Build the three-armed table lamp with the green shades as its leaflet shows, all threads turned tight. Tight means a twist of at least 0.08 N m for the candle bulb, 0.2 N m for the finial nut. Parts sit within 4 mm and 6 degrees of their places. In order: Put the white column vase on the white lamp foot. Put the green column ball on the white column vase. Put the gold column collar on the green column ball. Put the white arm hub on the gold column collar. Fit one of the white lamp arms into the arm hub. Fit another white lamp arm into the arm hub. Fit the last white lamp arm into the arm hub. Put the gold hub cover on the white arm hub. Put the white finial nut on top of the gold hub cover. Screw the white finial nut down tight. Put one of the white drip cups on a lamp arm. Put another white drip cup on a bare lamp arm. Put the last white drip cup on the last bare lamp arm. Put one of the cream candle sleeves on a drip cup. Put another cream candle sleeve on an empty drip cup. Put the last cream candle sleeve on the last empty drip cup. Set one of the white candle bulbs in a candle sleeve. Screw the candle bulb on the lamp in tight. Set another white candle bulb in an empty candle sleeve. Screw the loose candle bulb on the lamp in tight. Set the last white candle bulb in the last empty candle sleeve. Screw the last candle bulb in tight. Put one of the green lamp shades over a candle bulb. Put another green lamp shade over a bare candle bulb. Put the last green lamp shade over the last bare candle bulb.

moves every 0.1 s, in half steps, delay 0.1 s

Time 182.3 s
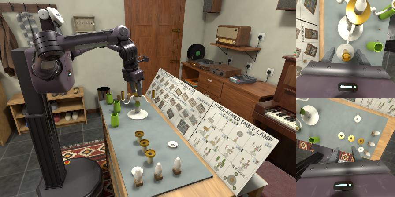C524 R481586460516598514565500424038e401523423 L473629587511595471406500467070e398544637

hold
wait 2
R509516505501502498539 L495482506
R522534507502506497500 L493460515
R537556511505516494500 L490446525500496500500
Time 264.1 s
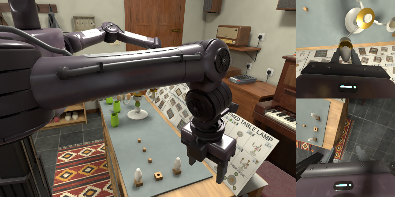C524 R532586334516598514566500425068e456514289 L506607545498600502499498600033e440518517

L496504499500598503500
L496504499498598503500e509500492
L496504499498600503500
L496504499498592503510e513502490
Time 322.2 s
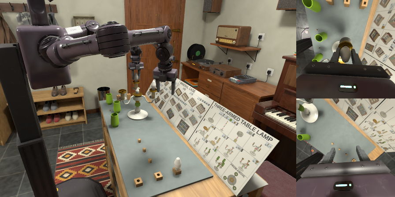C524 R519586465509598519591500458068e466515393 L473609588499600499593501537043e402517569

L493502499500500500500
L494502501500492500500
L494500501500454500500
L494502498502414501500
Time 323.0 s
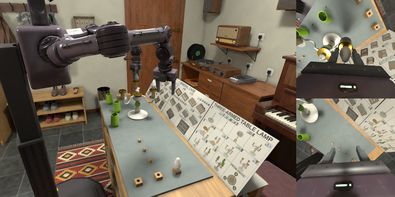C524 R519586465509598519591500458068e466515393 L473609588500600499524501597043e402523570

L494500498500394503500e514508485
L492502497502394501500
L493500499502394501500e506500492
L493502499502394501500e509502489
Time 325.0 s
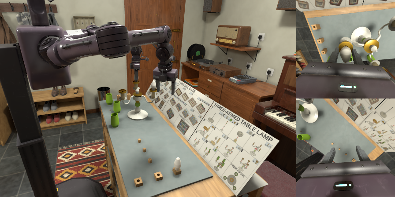C524 R519586465509598519591500458068e466515393 L473609588499600499517499402043e402524569

L493502499500500500460
L491502498500500500460
hold
hold
L494500501500500500490
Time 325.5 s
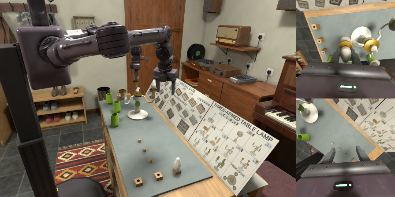C524 R519586465509598519591500458068e466515393 L473609588499600499517499402033e402524570

L494502501500500500490
L493502499500500500490
hold
hold
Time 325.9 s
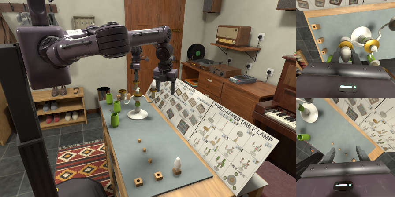C524 R519586465509598519591500458068e466515393 L473609588499600499517499402033e402524569

hold
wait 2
L493504499500508500500
L493504499498546499500
L494504498498586499500
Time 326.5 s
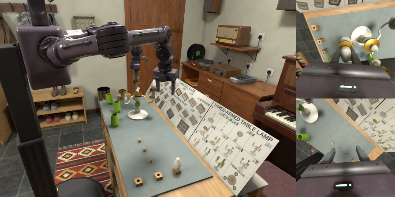C524 R519586465509598519591500458068e466515393 L473609588499600499502499400033e402523569

L494504498500604497500e505478487
L494504498500608497500
L494504498498608499500e506490489
L494504498498606499500e507506491
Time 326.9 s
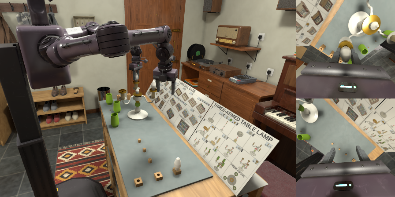C524 R519586465509598519591500458068e467515393 L473609588499600499429499430033e402519569

L494504498498608499500e506512495
L494504498497608498500
L494504498497606498500e505502494
L494502498498606499500e507506491
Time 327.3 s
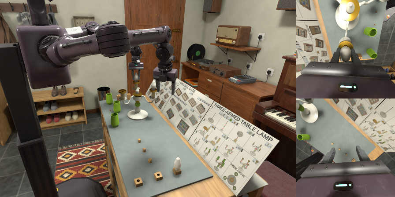C524 R519586465509598519591500458068e467514393 L473609588499600499400499504033e402519569

L494502498498608499500e509508489
L494502498498608499500e505510496
L494502498497608498500e505510496
L494502498497606498500
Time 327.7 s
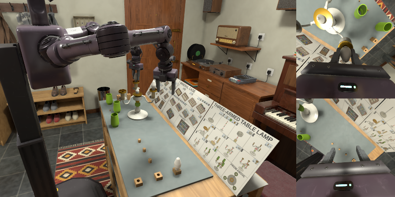C524 R519586465509598519591500458068e466514393 L473609588499600500435499576033e402519569

L494502498497608498500e505502494
L494502498497608498500e505508494
L496502499497606498500e505512496
L496502499496608499500e506510495
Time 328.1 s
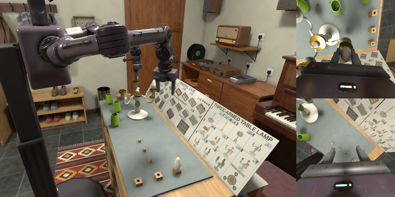C524 R519586465509598519591500458068e466514393 L473609588499600501512500599033e402519569

L494502501496608499500e506502492
L494500498496606499500e506504492
L493500499496606499500e507504491
L493502499496600499510
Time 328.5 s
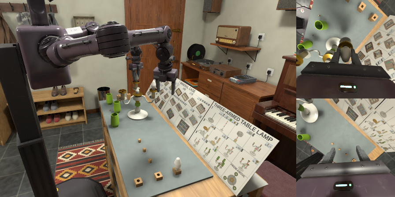C524 R519586465509598519591500458068e466515393 L473609588499600500581501559033e402519569

L493500499497562500500
hold
L493500499499502502500
hold
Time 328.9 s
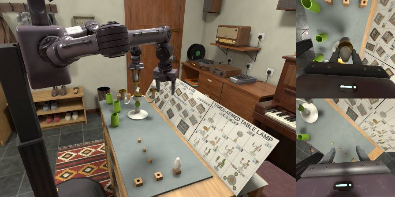C524 R519586465509598519591500458068e466514393 L473609588499600499594501534043e402517569

hold
L494504501500492500500
L496502499500454500500
L496502499500414500500
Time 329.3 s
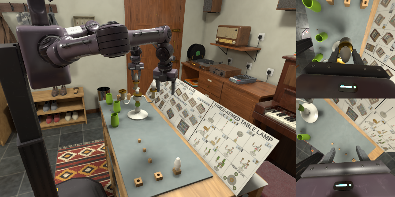C524 R519586465509598519591500458068e467514393 L473609588499600499588501548043e402518569

L493502499500398500500
L493502499502394501500
L493500499500394503500
L493502499500394503500
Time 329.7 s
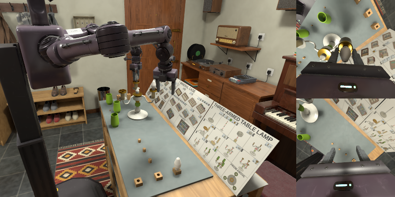C524 R519586465509598519591500458068e466514393 L473609588499600499526502596043e402523569

L493502499502394501500e507508491
L494502498502396501500
L493500499502394501500e508504493
L491502498502394501500e506500492
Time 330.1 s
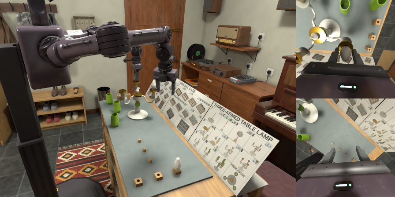C524 R519586465509598519591500458068e466515393 L473609588499600499448501585043e403525569

L493500499502394501500e508502493
L496502499500394500500e506498492
L493502499502394501500
L493500499502394501500e507506491
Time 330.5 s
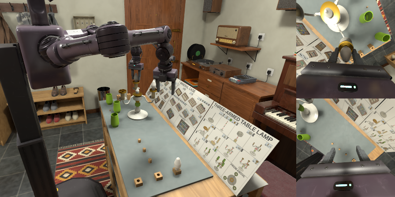C524 R519586465509598519591500458068e466515393 L473609588499600499402499521043e402524569

L494502498500394500500e506502489
L493502499500394500500e506502489
L493502499502394501500e509506489
L493502499500394503500e511502489
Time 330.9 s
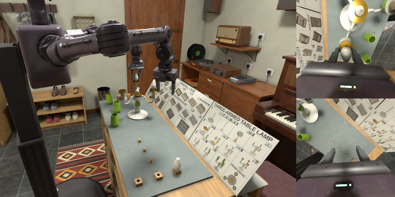C524 R519586465509598519591500458068e467514393 L473609588499600499418499443043e402524570

L494502498500394503500e513502487
L496498499502394501500
L491502498500394500500e503506492
L490502500500400500500e502498494
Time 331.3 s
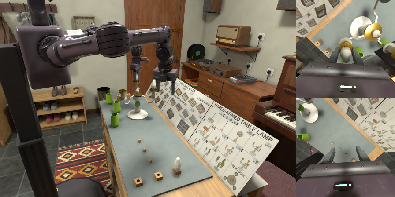C524 R519586465509598519591500458068e467514393 L473609588499600499485499401043e402524569

L492502501500438500500e506500489
L494502498500480500500
L494500498500498500500
L494500498500500500460
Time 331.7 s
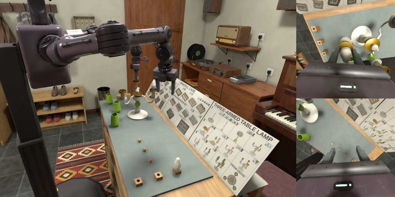C524 R519586465509598519591500458068e467514393 L473609588499600499512499401043e402524569

L493502499500500500460
L493502499500500500460
hold
hold
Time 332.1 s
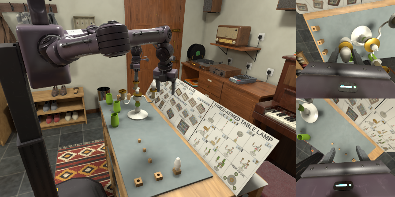C524 R519586465509598519591500458068e467514393 L473609588499600499513499401034e403524569

L493502499500500500466
hold
hold
hold
L493504499500508500500
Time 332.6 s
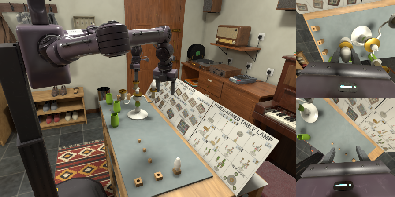C524 R519586465509598519591500458068e467514393 L473609588499600499513499401033e403524569

L493504499500544500500
L493504499500582497500
L493504499500598497500
L493504499498602499500
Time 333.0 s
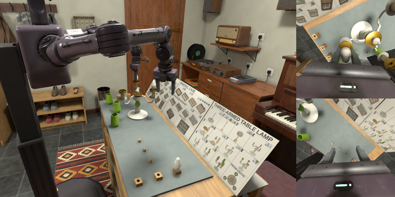C524 R519586465509598519591500458068e467514393 L473609588499600499471498404033e402522569

L493502499498602499500
L493502499500602497500e502494494
L494502501500602497500e504506495
L494502501498600499500
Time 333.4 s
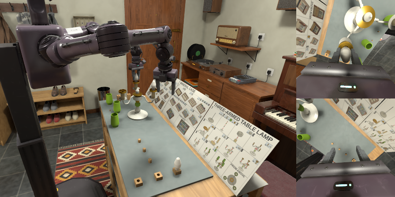C524 R519586465509598519591500458068e467515393 L473609588499600499411499453033e402520569

L494502501498600499500e506502492
L494502501500602497500e505506494
L496502502498602496500e505506494
L496502502497602498500e506502492
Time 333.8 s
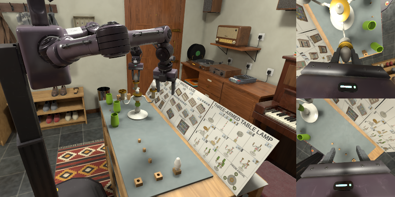C524 R519586465509598519591500458068e467515393 L473609588498600499404499529033e402519569

L497502500498602496500e505504494
L497502500498598496500e504504495
L497502500497570498500
L496500499497542498500e503506500
